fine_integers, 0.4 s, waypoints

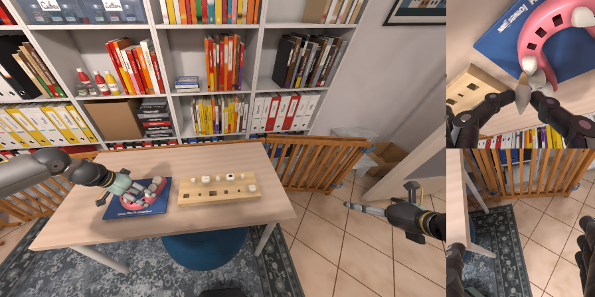R 356 -529 962, 67 -14 -73, -15 -99 5, 126, tips 0 -75 145, 23 74 147, 0 74 147, -23 74 147. L 540 327 879, 32 -30 -90, 68 73 0, 14, tips 0 19 145, 23 -87 141, 0 -13 147, -23 -88 141. Base. Camera 136 -6 1444, 75 -5 -66, -7 -100 0
35563,-52863,96213,28269,-1838,11010,12610,0,-7531,14509,2303,7364,14674,0,7363,14674,-2303,7363,14674,54049,32669,87866,9923,25198,-2374,1407,0,1904,14500,2303,-8703,14062,0,-1273,14685,-2303,-8814,14054,0,0,0

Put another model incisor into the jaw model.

35599,-52850,96231,28263,-1845,11029,12610,0,-7528,14510,2303,7360,14675,0,7360,14675,-2303,7360,14675,53981,34523,87166,9863,25207,-2385,37,0,1367,14341,2303,-8771,14040,0,-501,14399,-2303,-9242,13731,-5,4,-2
